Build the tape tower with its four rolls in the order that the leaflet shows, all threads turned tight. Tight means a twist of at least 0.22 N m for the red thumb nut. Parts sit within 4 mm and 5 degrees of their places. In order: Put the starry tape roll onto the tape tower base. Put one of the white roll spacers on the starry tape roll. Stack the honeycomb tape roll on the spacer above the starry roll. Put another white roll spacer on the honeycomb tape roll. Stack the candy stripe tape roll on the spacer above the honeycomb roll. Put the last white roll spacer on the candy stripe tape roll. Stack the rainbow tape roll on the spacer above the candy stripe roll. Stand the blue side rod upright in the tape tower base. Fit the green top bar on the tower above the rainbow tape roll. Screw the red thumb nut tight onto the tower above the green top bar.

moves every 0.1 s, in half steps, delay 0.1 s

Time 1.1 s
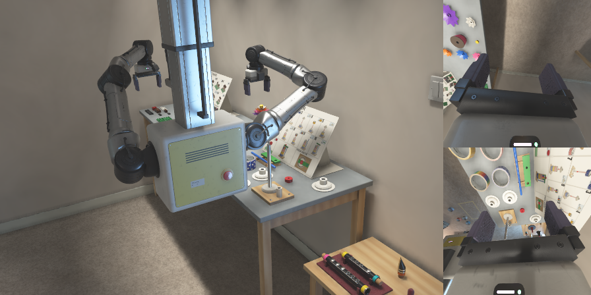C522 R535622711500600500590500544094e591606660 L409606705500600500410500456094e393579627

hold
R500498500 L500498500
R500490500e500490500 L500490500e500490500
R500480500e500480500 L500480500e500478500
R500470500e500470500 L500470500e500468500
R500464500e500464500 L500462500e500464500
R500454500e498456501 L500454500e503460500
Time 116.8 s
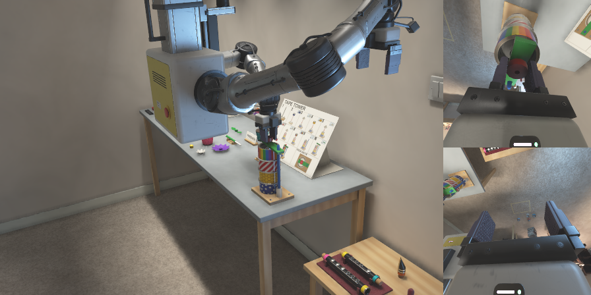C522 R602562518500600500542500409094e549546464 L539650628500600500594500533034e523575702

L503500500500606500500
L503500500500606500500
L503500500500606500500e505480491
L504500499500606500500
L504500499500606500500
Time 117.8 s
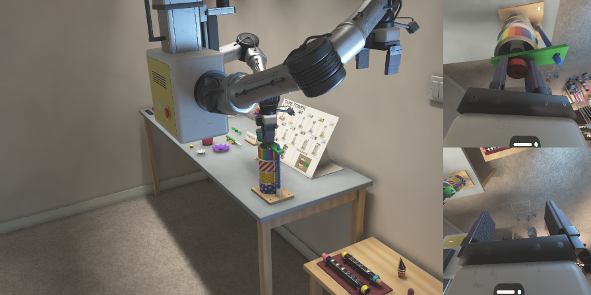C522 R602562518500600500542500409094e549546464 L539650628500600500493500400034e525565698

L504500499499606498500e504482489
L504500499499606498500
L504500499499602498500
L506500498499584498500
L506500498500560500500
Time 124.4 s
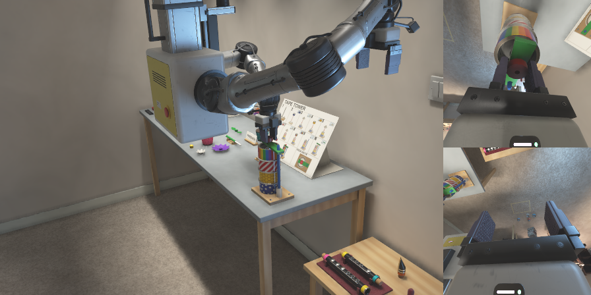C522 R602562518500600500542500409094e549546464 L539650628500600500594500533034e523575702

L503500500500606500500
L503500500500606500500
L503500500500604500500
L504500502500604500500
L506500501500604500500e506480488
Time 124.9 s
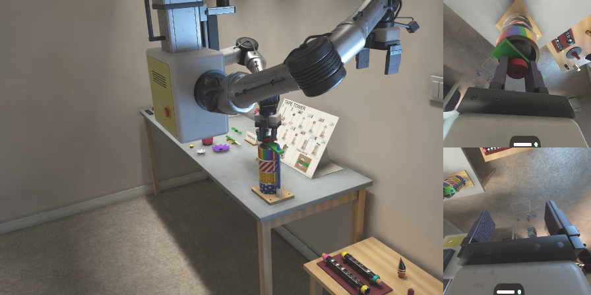C522 R602562518500600500542500409094e549546464 L539650628500600500579500439034e524570700

L506500501500604500500
L506500501500606500500
L506500501502606499500
L504500499500604497500e504482492
L504500499499604498500
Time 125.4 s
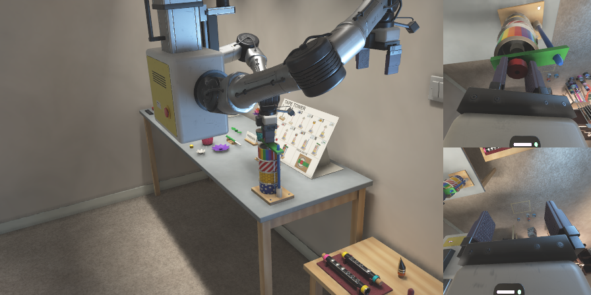C522 R602562518500600500542500409094e549546464 L539650628500600500493500400034e525565698

L504500499500604500500
L506500498499604498500e504482489
L506500498499602498500
L506500498499584498500
L506500498499560498500
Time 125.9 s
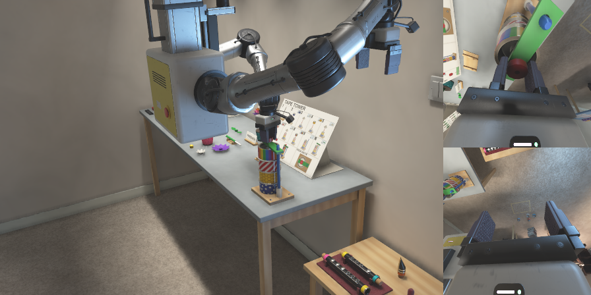C522 R602562518500600500542500409094e549546464 L539650628500600500416500445034e525561696

L504500499499532498500
hold
hold
L505500496500498500512
hold
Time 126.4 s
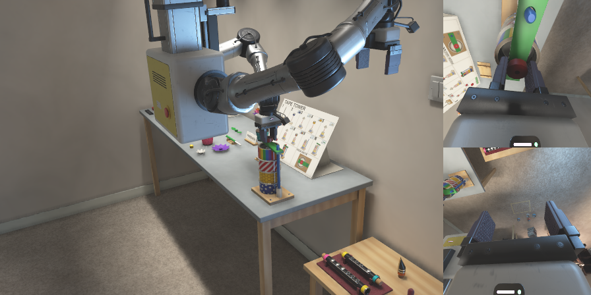C522 R602562518500600500542500409094e549546464 L539650628500600500409500458034e526561696

hold
L503500498499500498500
hold
hold
L500500500500494500500
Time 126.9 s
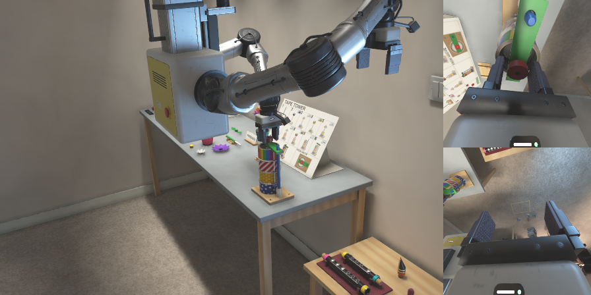C522 R602562518500600500542500409094e549546464 L539650628500600500409500458046e526561696

L500500500500466500500
L500500500500436500500
L500500500500412500500e500506503
L500500500500400500500
L501500502500396500500
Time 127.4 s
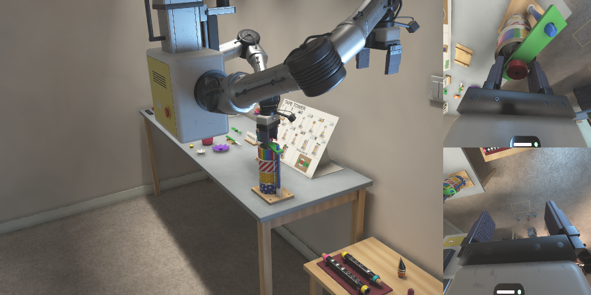C522 R602562518500600500542500409094e549546464 L539650628500600500451500413046e525563697

L500500500500396500500
L500500500500396500500
L500500500500396500500e498512504
L500500500500396500500
L500500500500396500500
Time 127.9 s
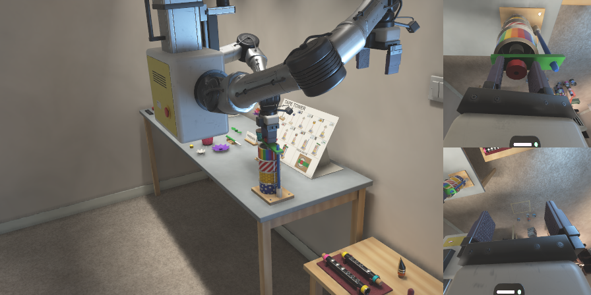C522 R602562518500600500542500409094e549546464 L539650628500600500546500411046e524567699

L500502500500396500500
L500500500500396500500e497518505
L500500500500396500500
L500500500500396500500
L500500500500396500500e497516505
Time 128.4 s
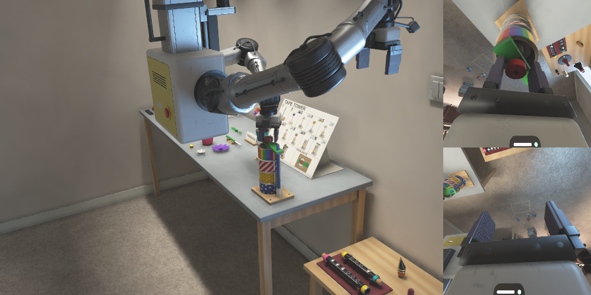C522 R602562518500600500542500409094e549546464 L539650628500600500599500489046e523572701

L500500500500396500500
L500500500500396500500
L500500500500396500500e497516505
L500500500500396500500
L500500500500396500500
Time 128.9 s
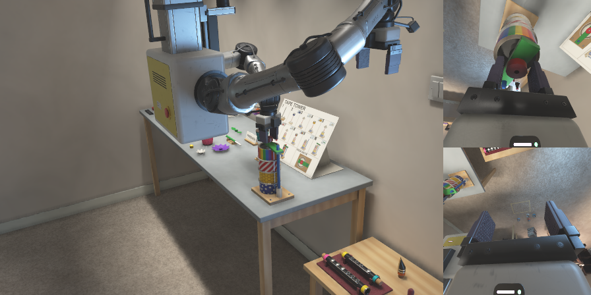C522 R602562518500600500542500409094e549546464 L539650628500600500564500577046e522577703

L500502500500394500500e495520507
L500500500500396500500
L500500500500396500500
L500500500500396500500e495520504
L500500500500396500500
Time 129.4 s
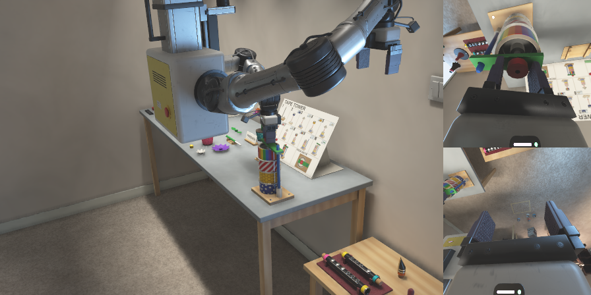C522 R602562518500600500542500409094e549546464 L539650628500600500471500596046e521583704

L500500500500398500500e495516504
L500500500500416500500
L500502500500440500500
L500502500500468500500
hold
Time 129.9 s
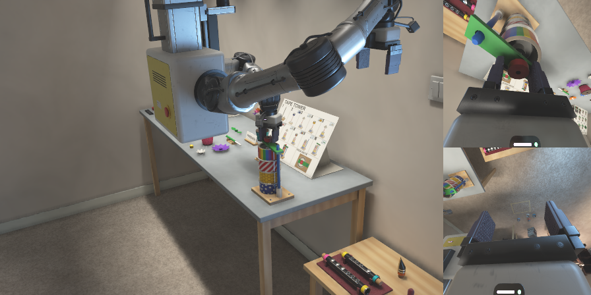C522 R602562518500600500542500409094e549546464 L539650628500600500418500557046e520587705

hold
L500500500500502500481
hold
hold
hold
hold
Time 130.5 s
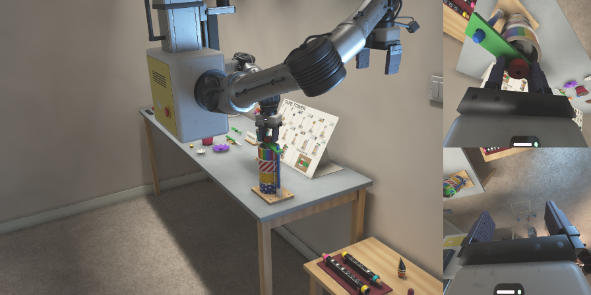C522 R602562518500600500542500409094e549546464 L539650628499600500418499557036e519587705

hold
L503498498499504498500
L503498498499532498500
L503500498499564498490
L503500498499588498500e506478495
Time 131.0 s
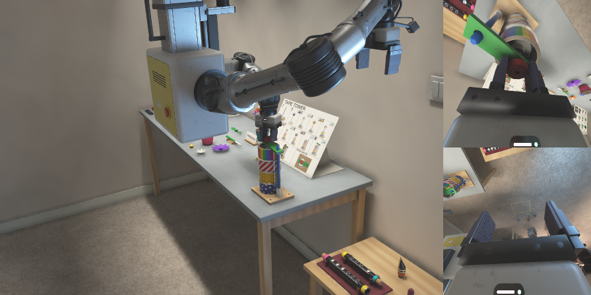C522 R602562518500600500542500409094e549546464 L539650628500600500428500570034e520586705

L503500498499600498500
L502500499499606498500
L502500499500606500500
L502500499500604500500e506476495
L502500499498606501500
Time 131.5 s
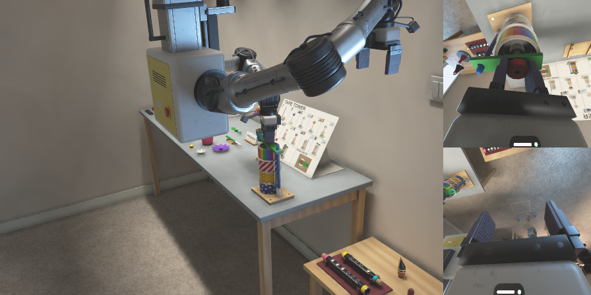C522 R602562518500600500542500409094e549546464 L539650628500600500514500599034e522580703

L502500499498606501500
L502500499498604501500e505478493
L503500500498604501500
L503500500498604501500
L503500500500604500500
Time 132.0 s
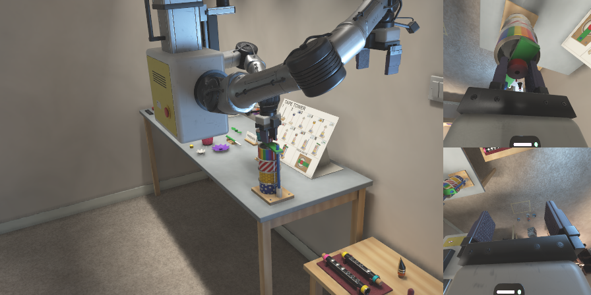C522 R602562518500600500542500409094e549546464 L539651627500600500591500542034e523574702

L503500500500606500500e505476493
L504500502500604500500
L504500502500604500500
L504500502500604500500
L506500501500604500500
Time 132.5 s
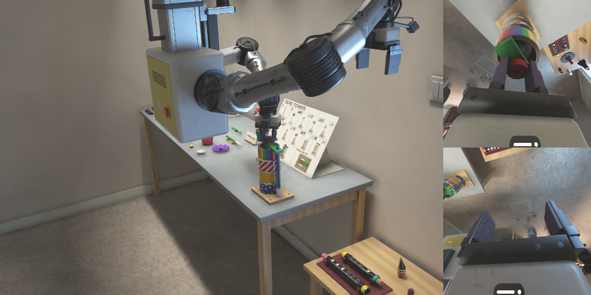C522 R602562518500600500542500409094e549546464 L539651628500600500585500447034e524570700

L506500501500604500500
L506500501500604500500e506478488
L506500501500606500500
L506500501502604499500
L507500499502604499500
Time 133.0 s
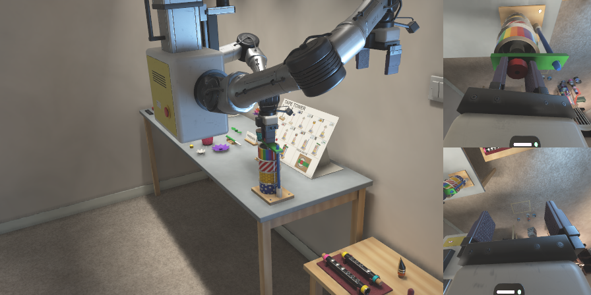C522 R602562518500600500542500409094e549546464 L539651628500600500503500400034e525565698

L506500498500606500500
L506500498499606498500e504482489
L506500498499600498500
L506500498499582498500
L506500498499560498500
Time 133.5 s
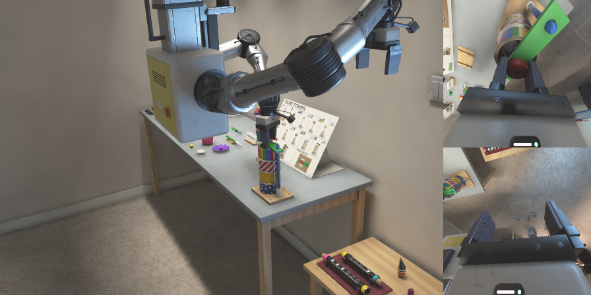C522 R602562518500600500542500409094e549546464 L539651628500600500420500440034e526561696

L505500496499532498500
hold
hold
L505500496499500498512
hold
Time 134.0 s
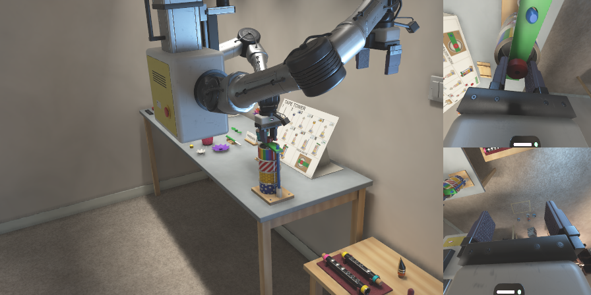C522 R602562518500600500542500409094e549546464 L539651628500600500409500458034e526561695

hold
hold
hold
L500500500
L498500501500494500500
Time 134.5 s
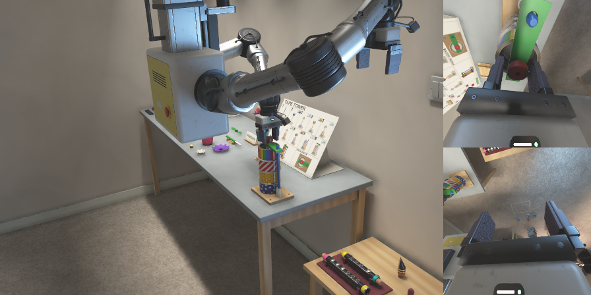C522 R602562518500600500542500409094e549546464 L540651627500600500409500458046e526561695

L500500500500466500500
L500500500500436500500
L500500500500414500500e498508504
L500500500500400500500
L500500500500396500500
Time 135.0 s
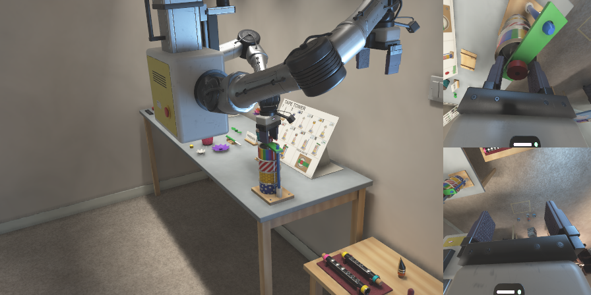C522 R602562518500600500542500409094e549546464 L539651628500600500442500418046e525563697

L500500500500396500500
L500500500500396500500e498512507
L500500500500396500500
L500500500500394500500
L500500500500394500500
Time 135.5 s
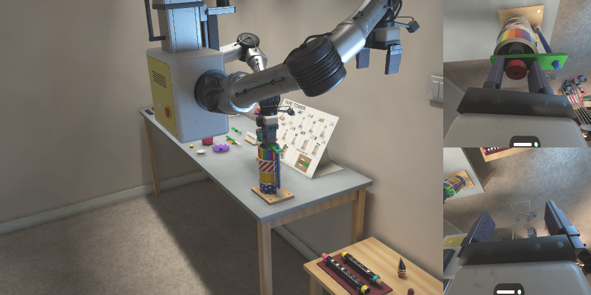C522 R602562518500600500542500409094e549546464 L539651628500600500536500407046e524568699

L500500500500396500500e498510504
L500500500500396500500
L500500500500396500500
L500500500500396500500
L500500500500396500500
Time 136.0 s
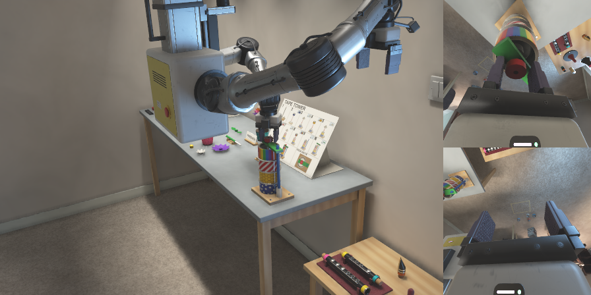C522 R602562518500600500542500409094e549546464 L539651628500600500598500480046e523572701

L500502500500396500500e497518505
L500500500500396500500
L500500500500396500500
L500500500500396500500e495516507
L500500500500396500500
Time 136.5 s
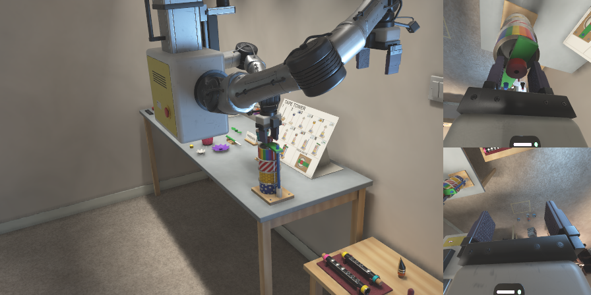C522 R602562518500600500542500409094e549546464 L539651628500600500571500570046e522577703

L500500500500396500500
L500500500500396500500e495516507
L500500500500396500500
L500500500500396500500
L500502500500394500500
